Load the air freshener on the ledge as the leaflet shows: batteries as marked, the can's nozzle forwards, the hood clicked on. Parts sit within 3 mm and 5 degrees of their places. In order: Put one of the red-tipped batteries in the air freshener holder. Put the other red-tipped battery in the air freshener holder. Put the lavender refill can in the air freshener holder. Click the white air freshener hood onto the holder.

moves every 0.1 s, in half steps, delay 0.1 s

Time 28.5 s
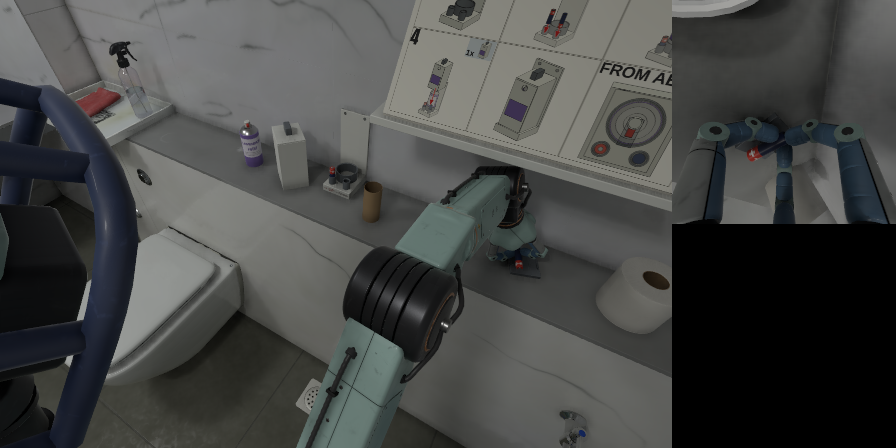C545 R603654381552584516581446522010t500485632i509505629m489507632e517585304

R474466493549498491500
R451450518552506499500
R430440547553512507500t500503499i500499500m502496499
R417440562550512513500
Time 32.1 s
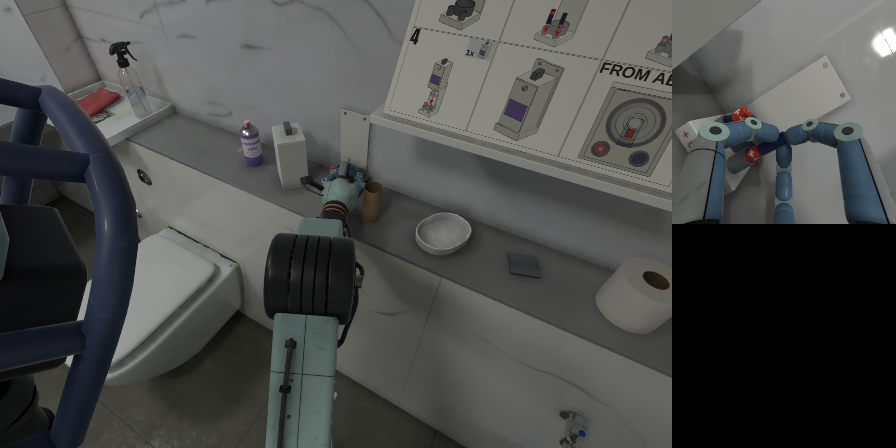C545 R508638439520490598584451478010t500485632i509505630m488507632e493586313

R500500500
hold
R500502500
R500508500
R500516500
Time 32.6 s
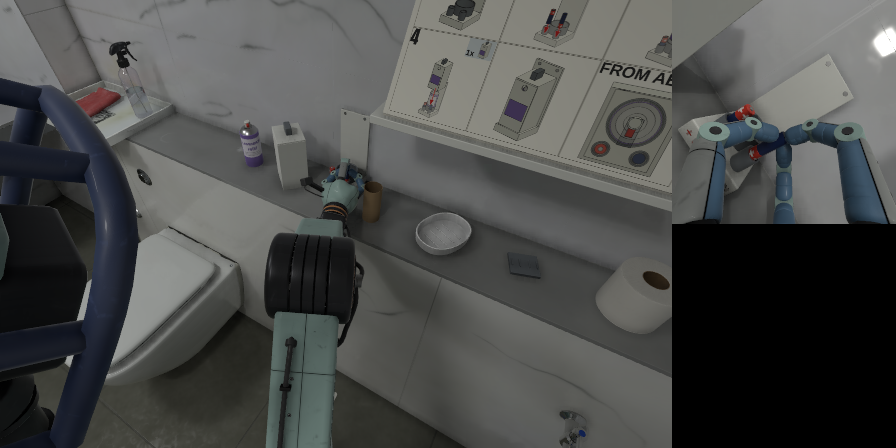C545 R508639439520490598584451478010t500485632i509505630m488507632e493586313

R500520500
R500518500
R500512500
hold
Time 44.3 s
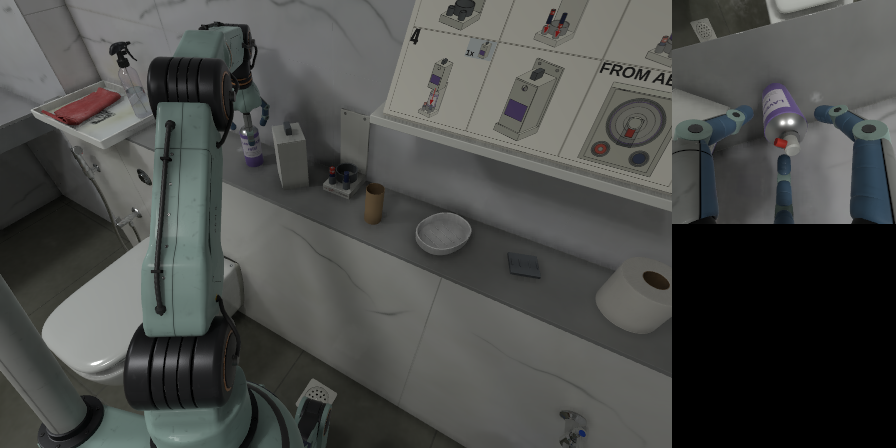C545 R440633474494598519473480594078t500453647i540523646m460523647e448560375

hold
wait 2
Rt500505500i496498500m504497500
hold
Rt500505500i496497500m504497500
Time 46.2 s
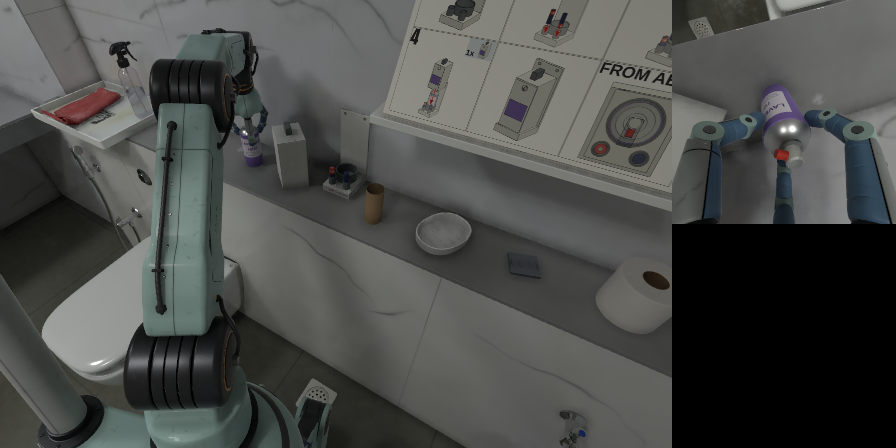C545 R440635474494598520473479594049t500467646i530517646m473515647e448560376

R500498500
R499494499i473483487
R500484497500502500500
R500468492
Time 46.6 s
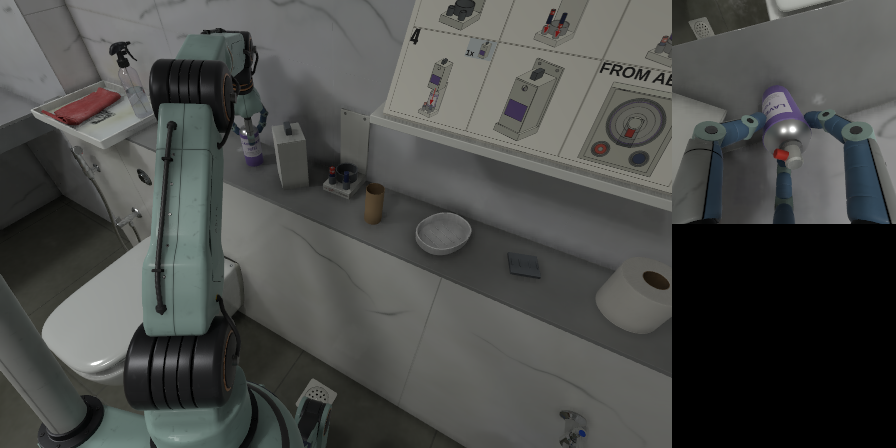C545 R440635474494598520473480594047t500469646i529517646m474515646e448560376

R504454469500508500500
R507442433499518501500
R509440403497524503500
R514446389496526504500
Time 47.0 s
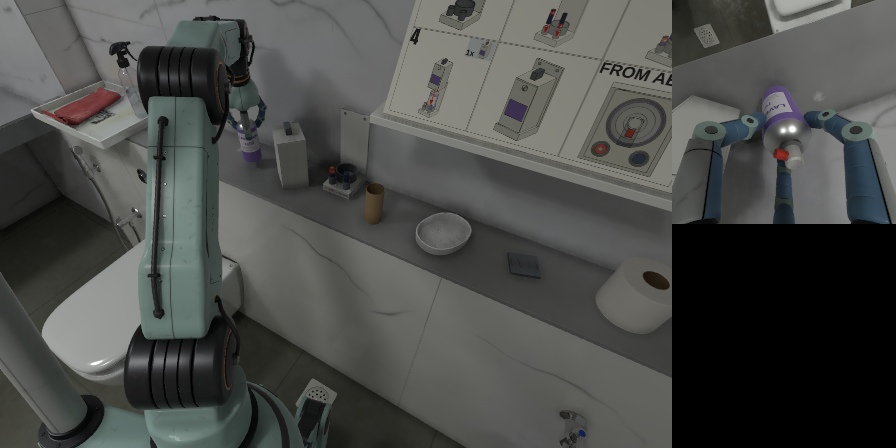C545 R441626467495598520481480596047t500469646i529517646m474515646e449552368

R526454385496528504500
R544462386496530502500
R562472399496530499500
R573480420494528497500
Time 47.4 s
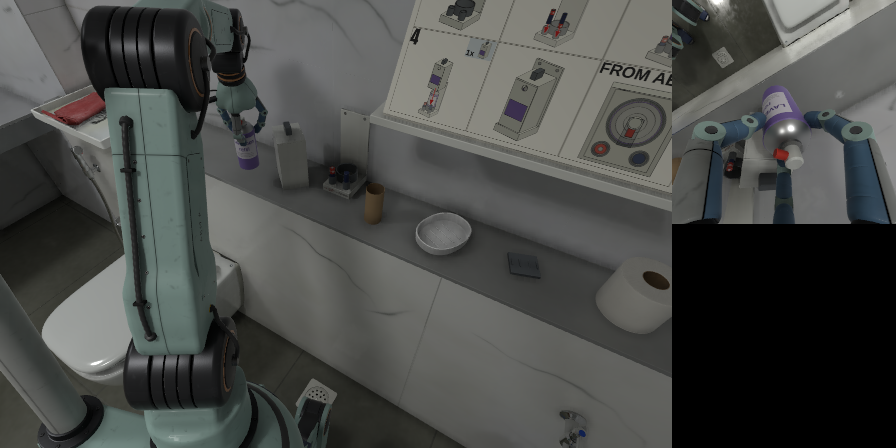C545 R446616442497598520501480598047t500469646i529517646m474515646e452536345

R575486444494524497500
R572490465494522497500
R581492485497524497500
R601492502500526494500
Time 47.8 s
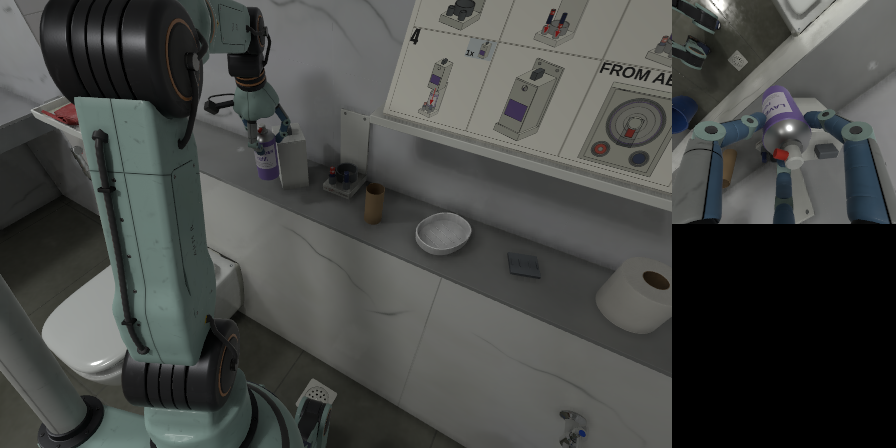C545 R462613429501598517519483597047t500469646i529517646m474515646e454531334

R613494524503528494500
R611496550507528495500
R608500566508524494500
R608506571510522492500i474482487
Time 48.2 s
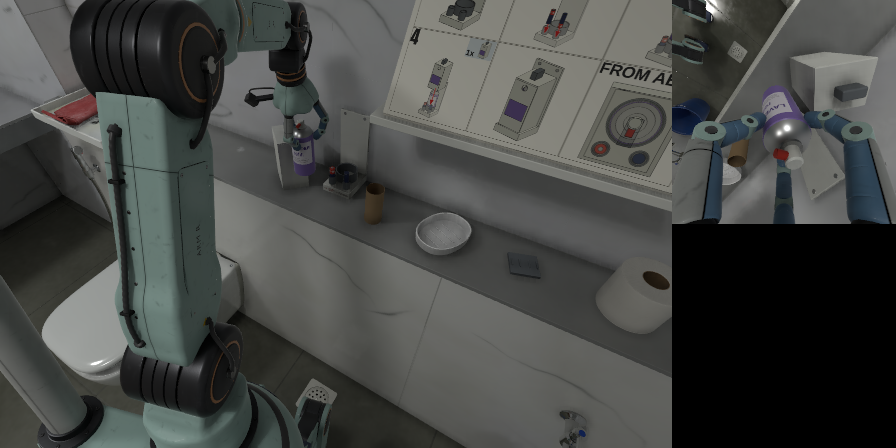C545 R485611433507598519538480590047t500469646i529517646m474515646e458533339

R595516559511518494500
R568532538514512494500
R538538518515508492500
R513534504512504492500
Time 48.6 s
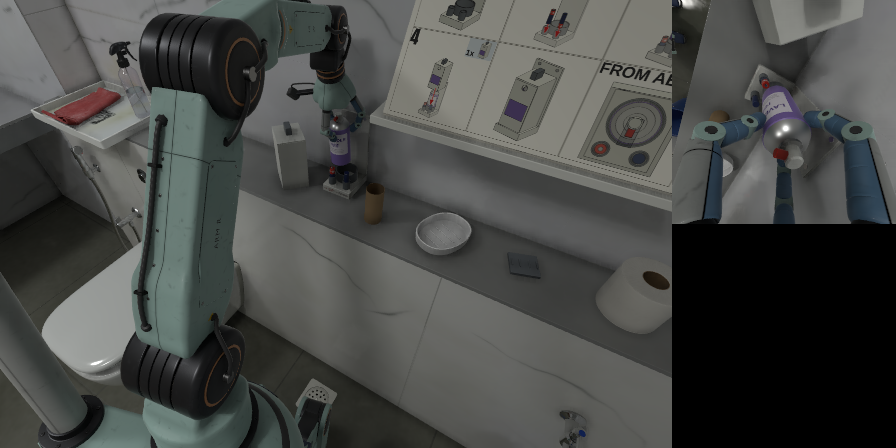C545 R505615445514596524549472583047t500469646i529517646m475515646e465540350

R500522497
hold
hold
hold
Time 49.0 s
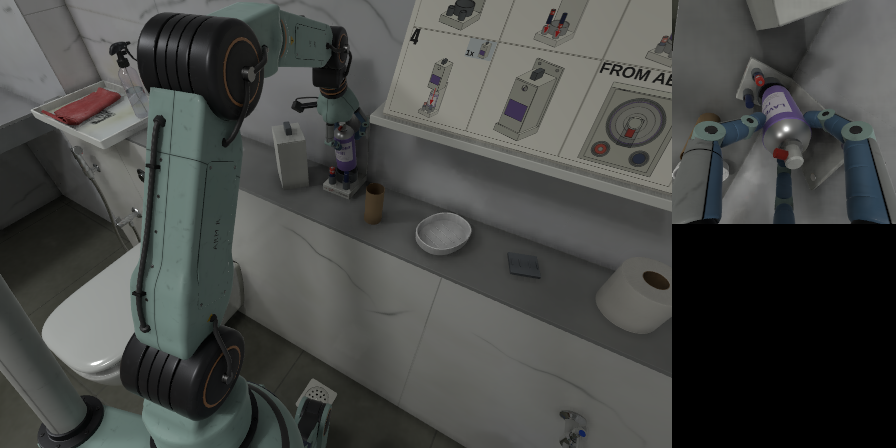C545 R506620446517594529549466580047t500469646i529517646m475515646e465539349

R507500498500498503500
R511502497499498507500
R508506497
R501508499
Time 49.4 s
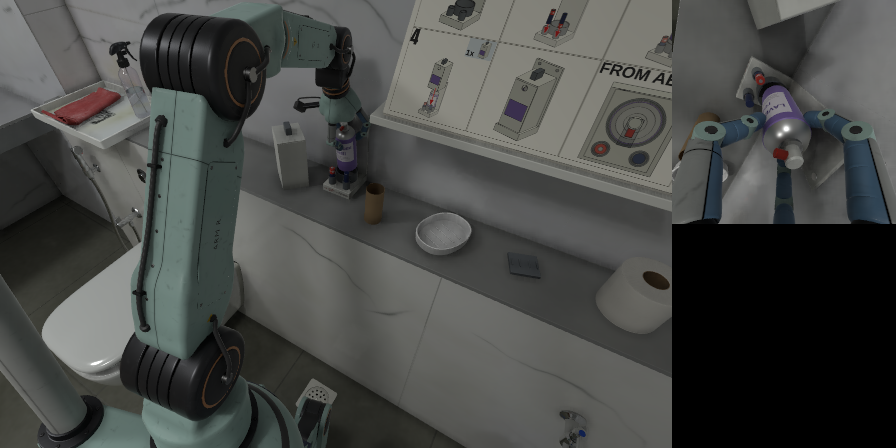C545 R507620445516594529549467581047t500469646i529517646m475515646e465539350

R500510500
R499510499
R498506496
R498504496
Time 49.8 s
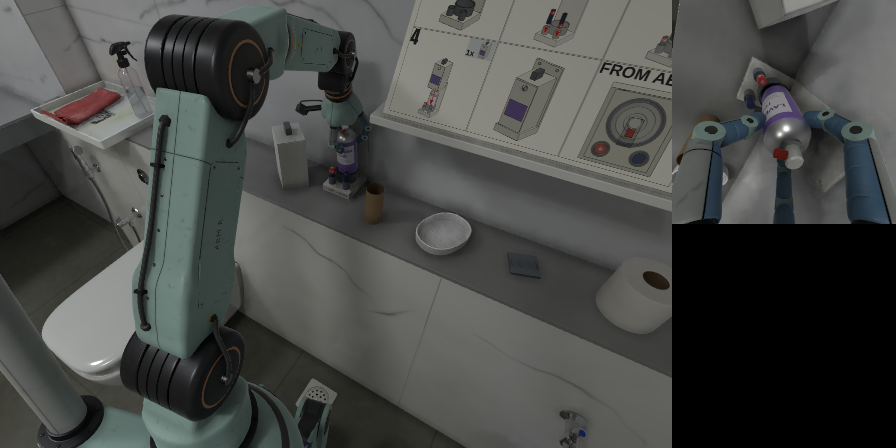C545 R508623445514595529549468581047t500469646i529517646m475515646e466540350

R500504497499500501500
R500504500496500502500
R503508508490500505500
R506512514486500509500
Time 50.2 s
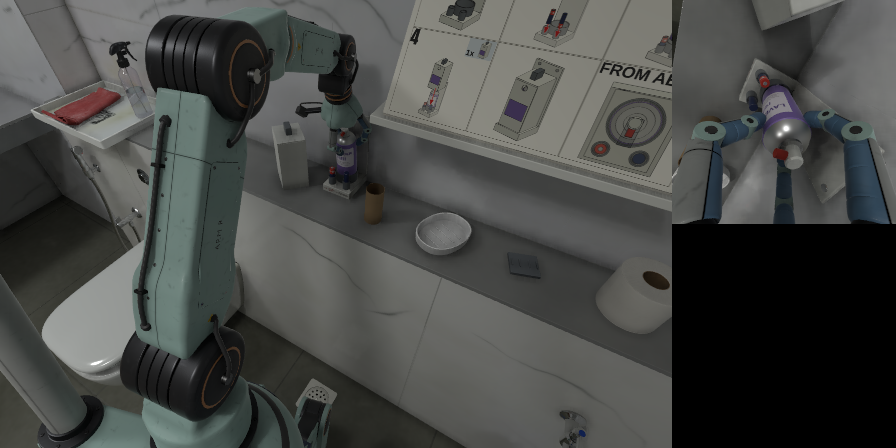C545 R507624445513595527550470581046t500469646i529517646m475515646e466540351

R511516515486500509500
R509518514489500506500
R506518508493500505500
R502516504
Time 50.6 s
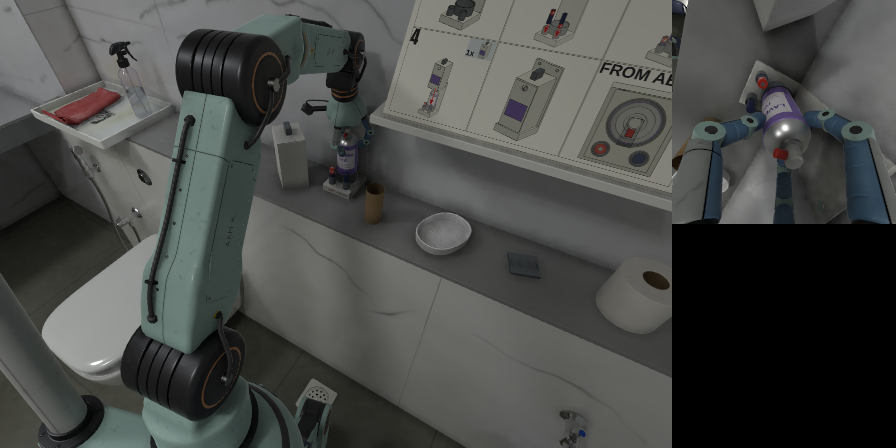C545 R509627447508598518551480584046t500469646i529517646m475515646e470546358

R500508500
hold
hold
hold
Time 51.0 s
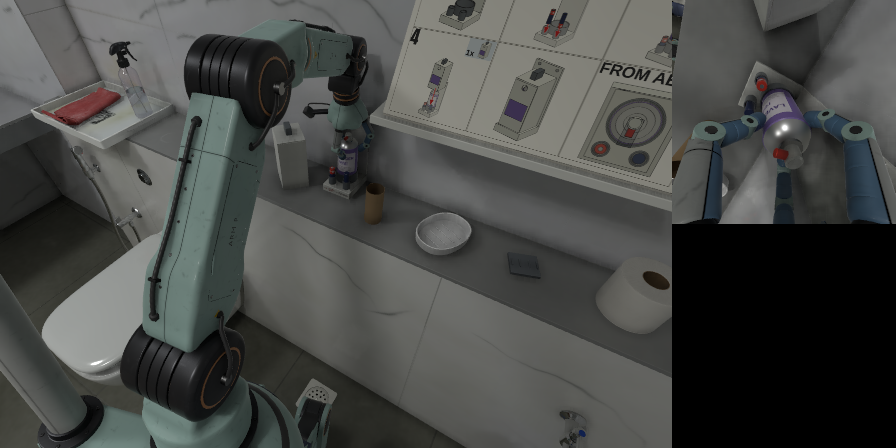C545 R509630448507598517551482584047t500469646i529517646m475515646e471548360

R500500500t500511496i486491495m513492495
Rt500501500i499500500m501500500
Rt500498500i502501500m498501500
Rt500496500i503502500m497502500
Rt500490500i508505500m490506500
Rt500477500i520512500m478512500
Rt500475500i524514499m476513500
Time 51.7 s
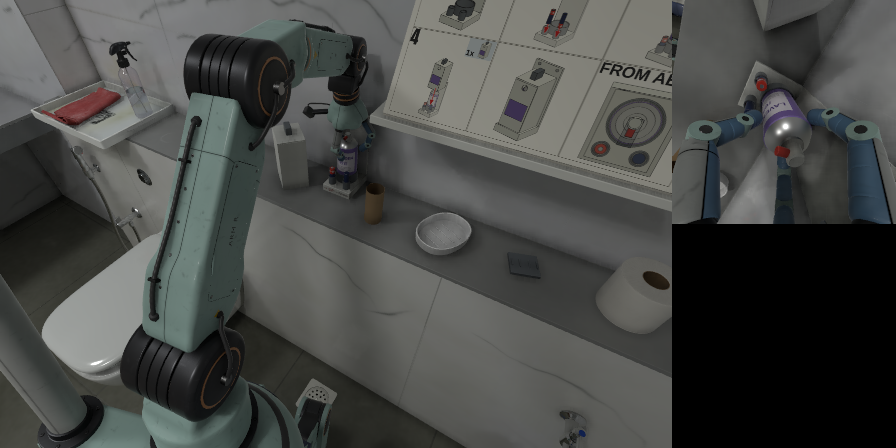C545 R509630448507598517551482584061t500461647i535520647m469519646e471548360

Ri515509500
Rm491505500
hold
hold
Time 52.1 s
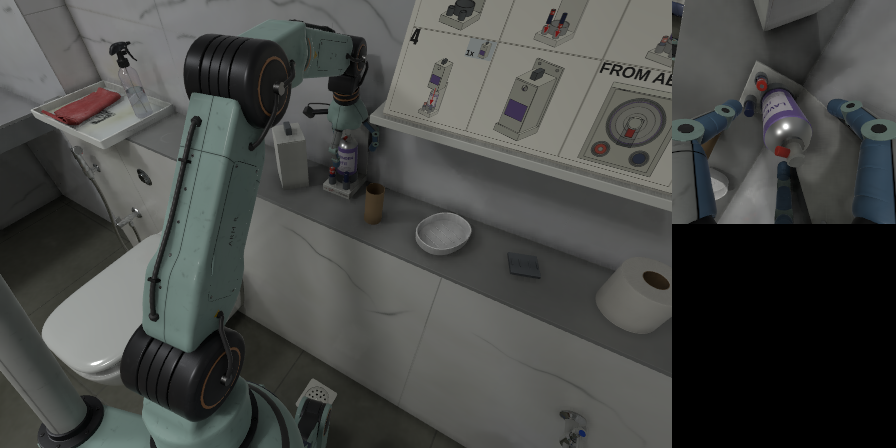C545 R509630448507598517551482584106t500439646i553531647m447530647e471548360

Ri499499500
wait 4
R499488499
R497468494
R490444491497502497500
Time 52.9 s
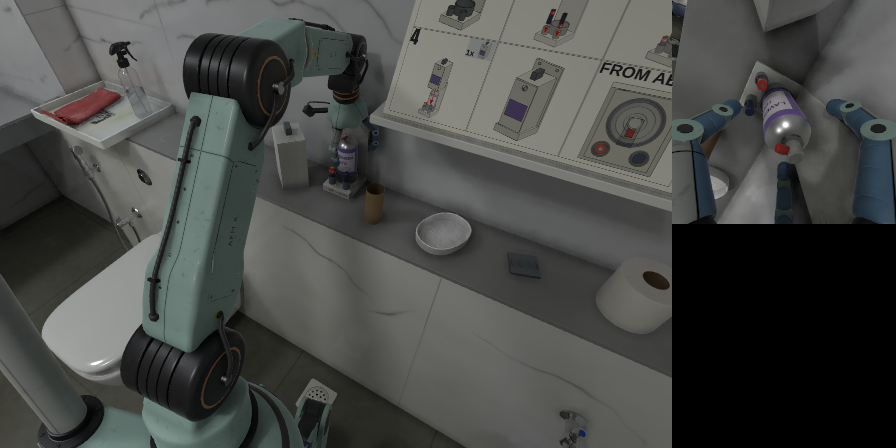C545 R509629448507598517551482584106t500439646i553530647m447530647e471547359

R475424486493504496500
R444426490484510491500
R409446502475520483500
R386472521472524483500
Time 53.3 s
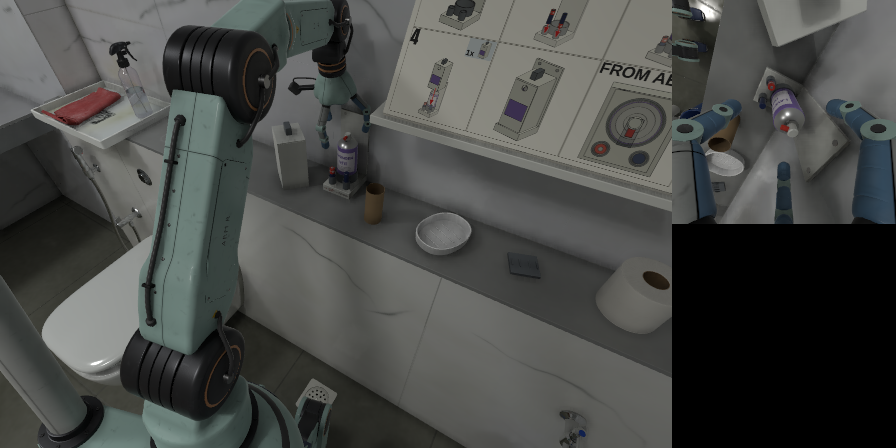C545 R501613445513599509555486582106t500439646i553530647m447530647e467544357

R383490540478520488500
R392502545484516497500
R400510542490512502500
R419512532493508505500
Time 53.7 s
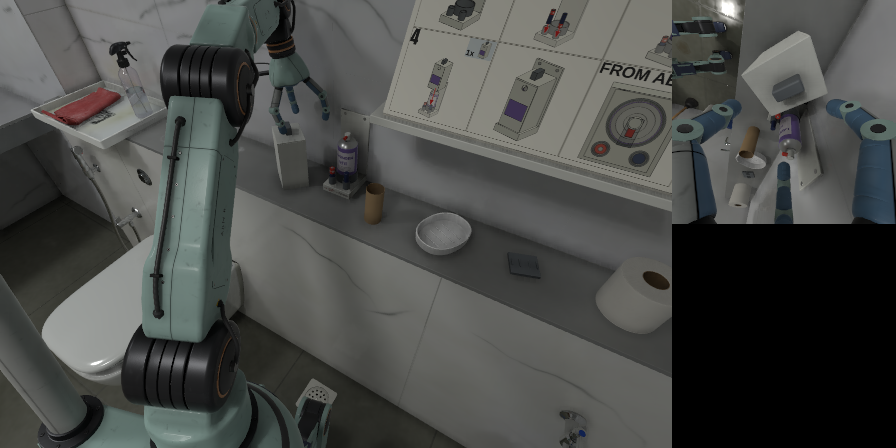C545 R477611453520598492566493575106t500439646i553530647m447530647e457554370

R444510520494504503500
R469506510497502503500
R487502502
hold
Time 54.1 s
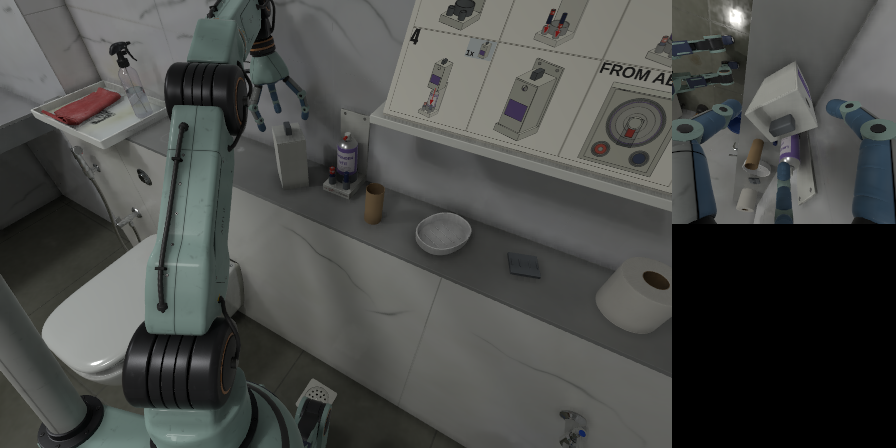C545 R466612457517598489568496573106t500439646i553530647m447530647e453562377

hold
hold
R506518500
R513538498500502500500
R517554494
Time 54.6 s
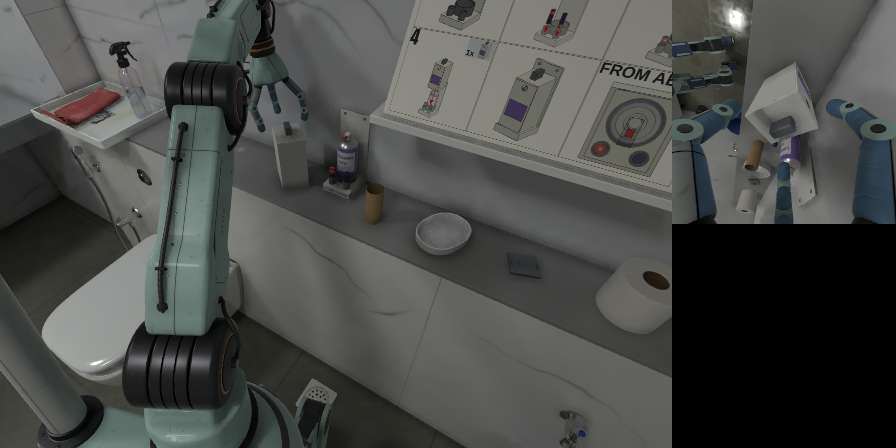C545 R467614456517598489568496573106t500439646i553530647m447530647e453562377

R515562492
R511554494
R507538495
R504520498
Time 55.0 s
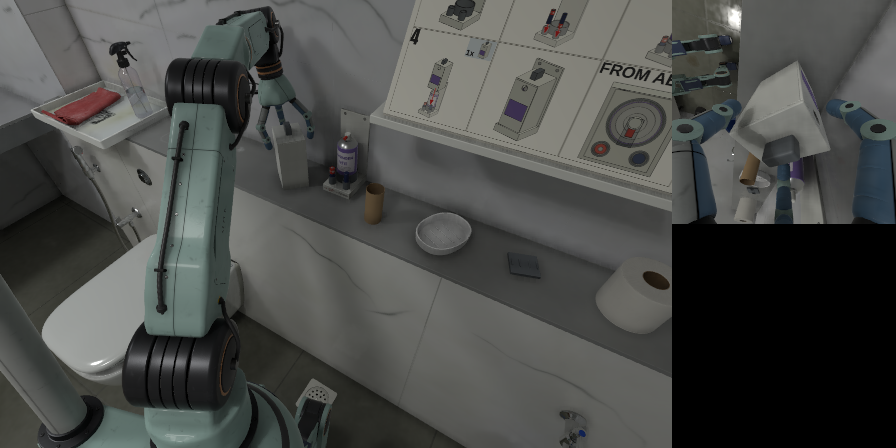C545 R470626455517598489569496572106t500439646i553530647m447530647e454560376

hold
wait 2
Rt500505500i496498500m504498500
hold
Ri496498500m504498500
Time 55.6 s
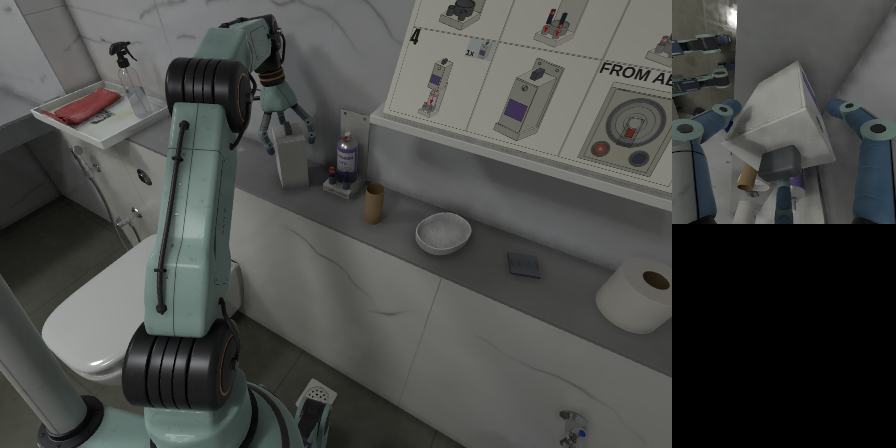C545 R470628455517598489569496572105t500440646i552530647m447530647e455560375

Rt500502500i496498500m504498500
Ri496498500m504498500
Rt500497500i496498500m504498500
Ri496497500m504498500
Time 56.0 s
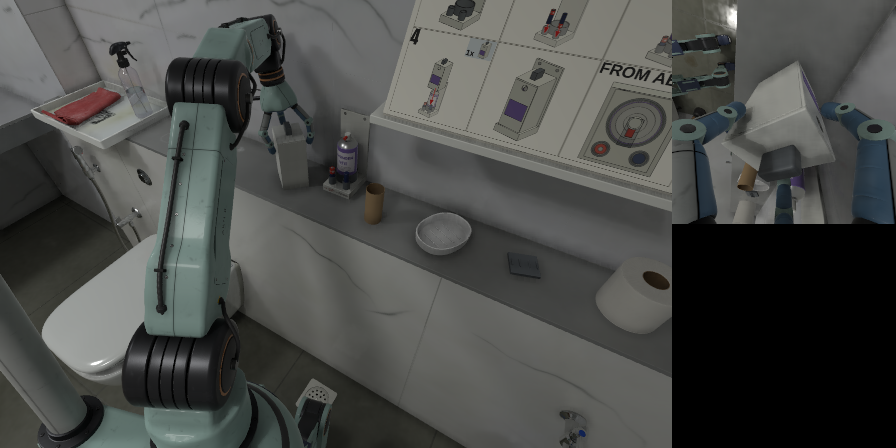C545 R470628455517598489569496572093t500444646i546527647m453527647e455560375

Ri496497500m504498500
Ri496497500m504497500
Ri496498500m504497500
Ri496498500m504497500
Ri500501500m504498500
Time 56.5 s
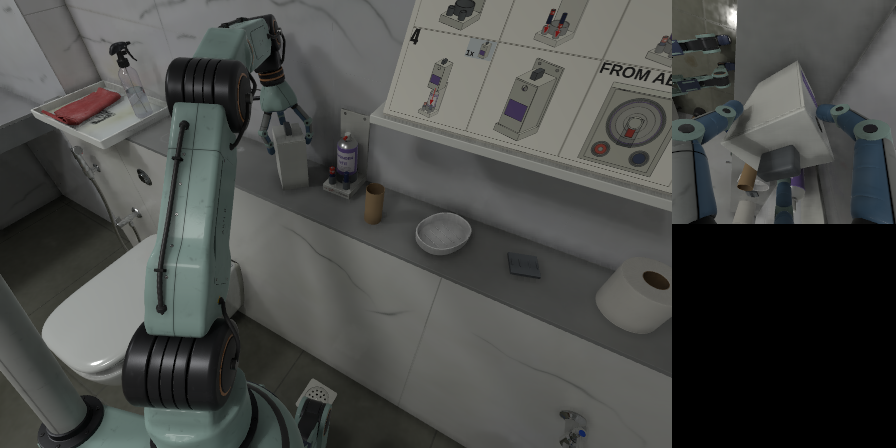C545 R470628455517598489569496572089t500441646i542524647m457524647e455560375

Ri501501500m505498500
Rm505498500
Rm504497500
Rm504497500
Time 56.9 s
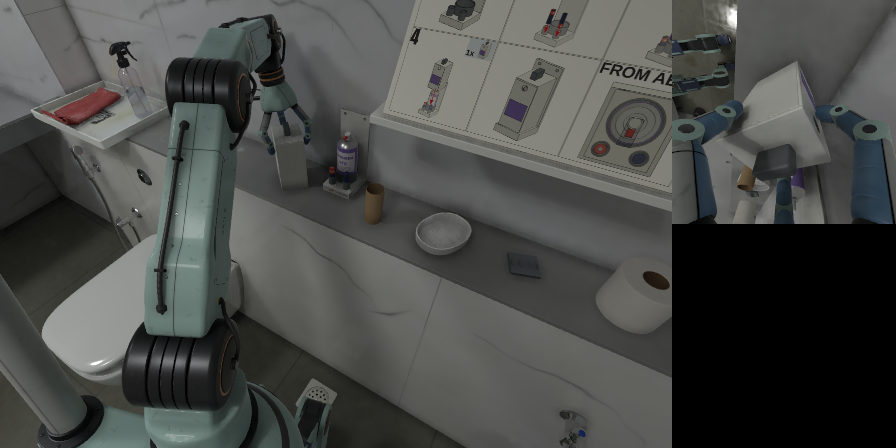C545 R470628455517598489569496572085t500441646i542524647m462522647e455560375

Rm504497500
Rt500508500i494496499m506497499
Rt500518499i482490496m516491495
Rt500527497i473484492m525485490
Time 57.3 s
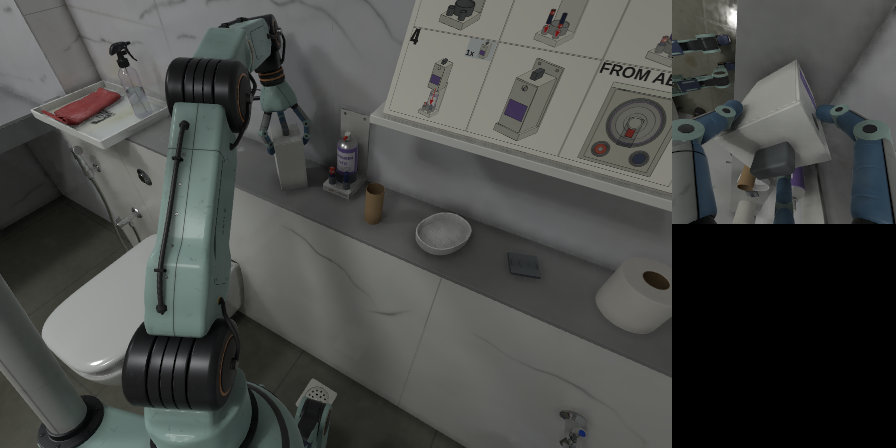C545 R470628455517598489569496572082t500441646i541524647m465521647e455560375

R500498500t500527497i472483492m527482489
R500496500
R500486500t500525497
R500474500
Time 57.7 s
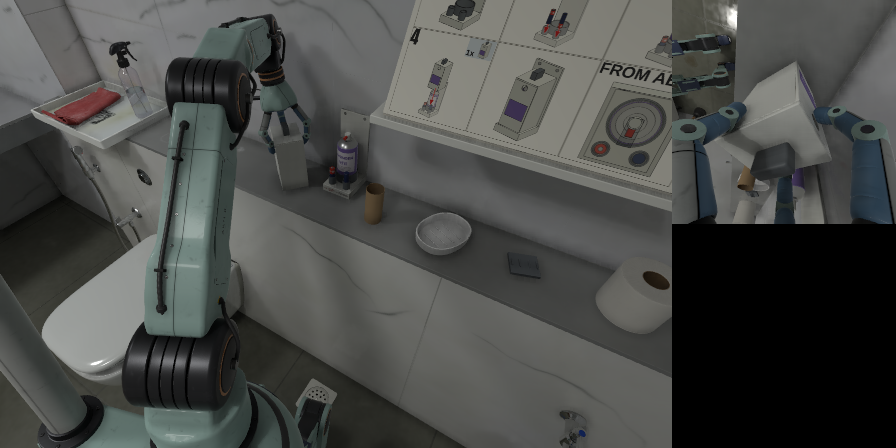C545 R470628455517598489569496572077t500445646i538523646m467521646e455560375

R499474499
hold
R500496500
Ri473484491m525481489
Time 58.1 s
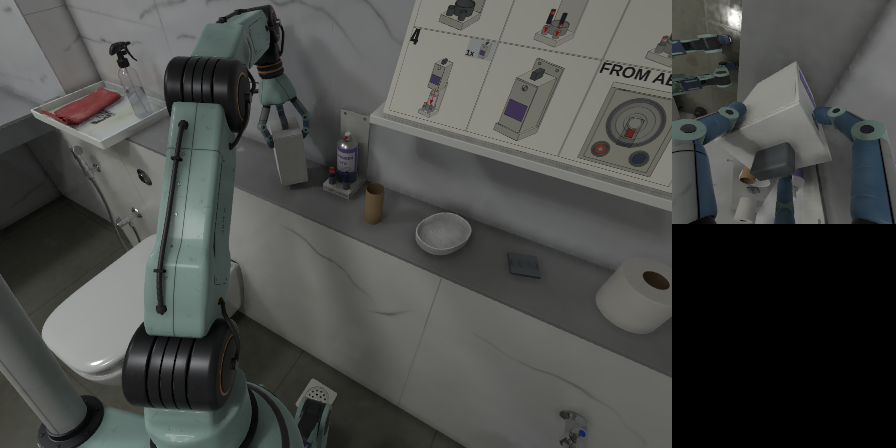C545 R470624455517598489569496572077t500445646i538523646m467521646e455559375

hold
R504490498500492500500
R510472498500478503500
R518444495502458504500
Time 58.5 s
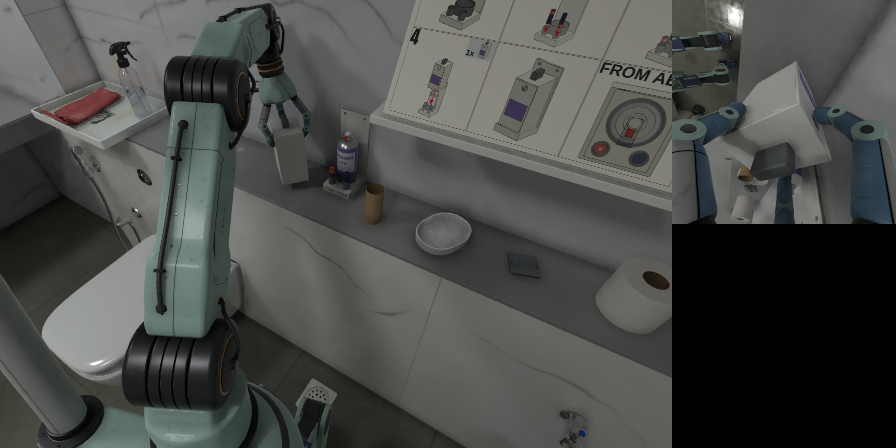C545 R471622455517598490566496575077t500445646i538523646m466521646e455559375

R526418492503438503500
R532402486504424501500
R533398481503418500500
R534400477501414499500
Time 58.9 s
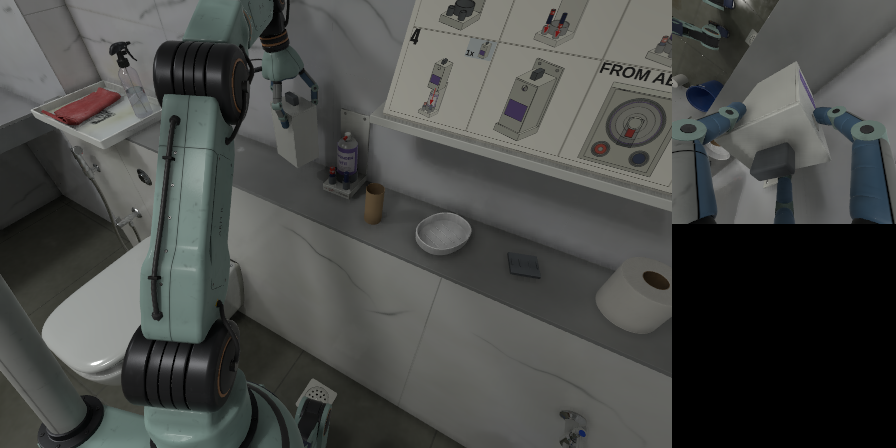C545 R477604453518598500523496597077t500445646i538523646m466521646e456552368

R534408474501414496500
R534420471500412494500
R535434470500414494500i474485492m525480490
R537452471498416496500
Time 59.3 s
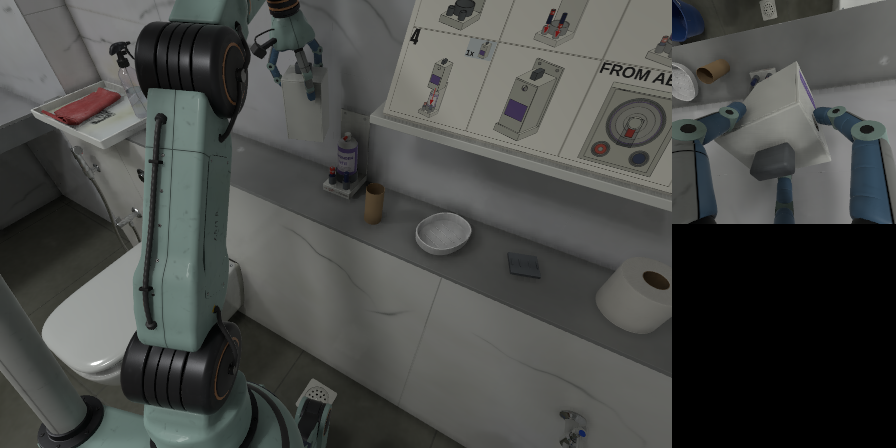C545 R484585447516598512459496591077t500445646i538523646m466521646e459543357

R537468474497418494500
R541486478496420496500
R544506481497422500500
R547518484499424501500
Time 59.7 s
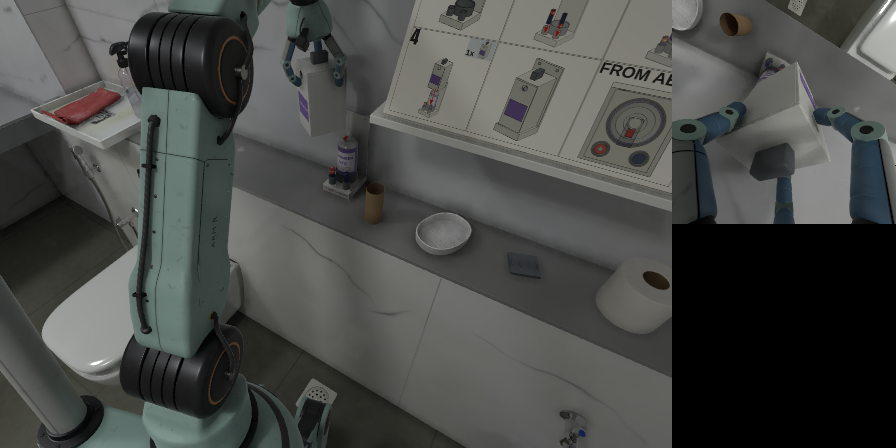C545 R492580442509598517414499551077t500445646i537523646m465520646e462539350

R550520486503424503500
R547524502503440503500
R538532524501468501500
R527538530501488499500
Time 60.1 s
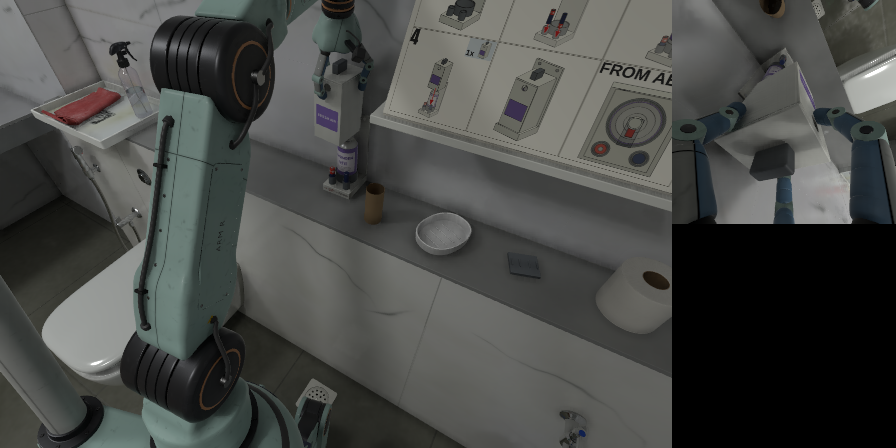C545 R502585441497598520400496505077t500445646i537523646m465520646e467540350

R512538516
R501528501i476483492m526480489
R499512499500500500500
hold
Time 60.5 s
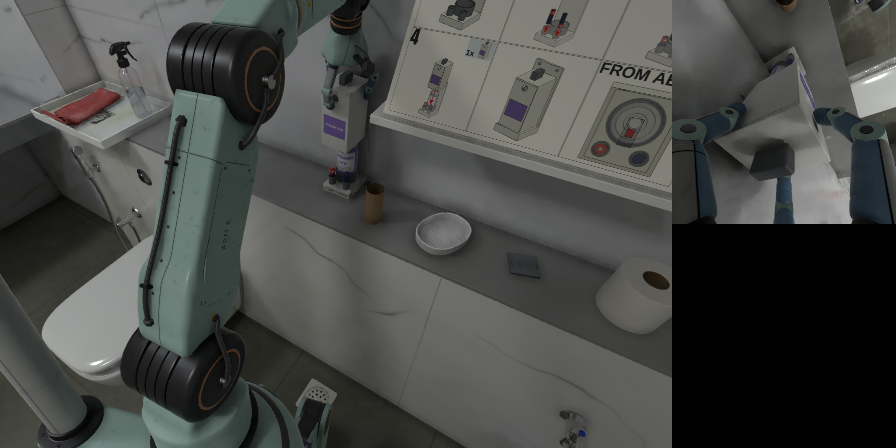C545 R504592444497598520400497502077t500445646i537523646m465520646e470543353

hold
hold
R503506506496498496500
R505512513493496493500
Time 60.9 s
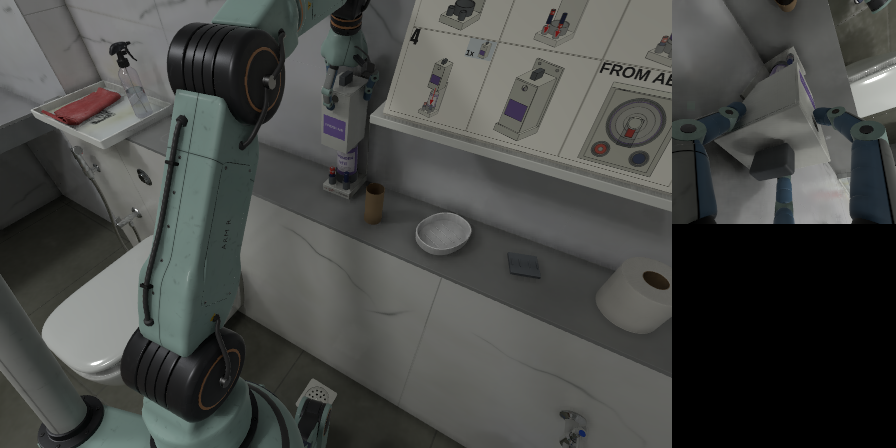C545 R505592444497598520400497502077t500445646i537523646m465520646e470543353

R503516511
R502516504499498499500
R501524499
R500538500
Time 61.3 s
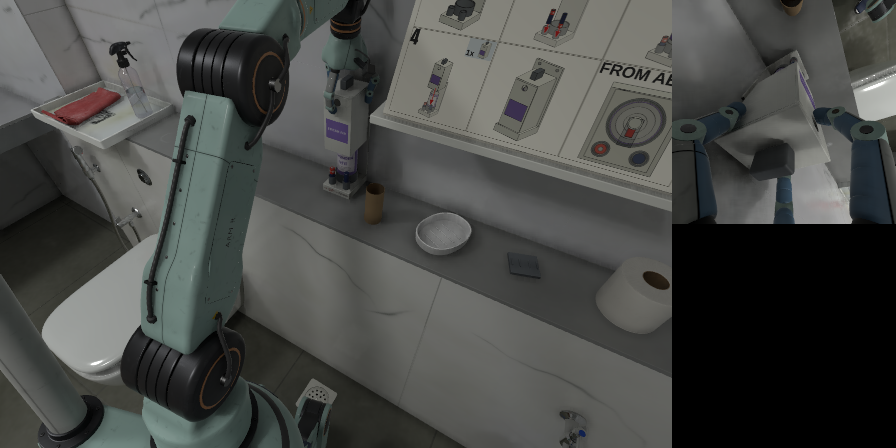C545 R505596446500599517400500500077t500445646i537523646m465520646e470545357

R500546500
R500550500
R500542500
R499534499
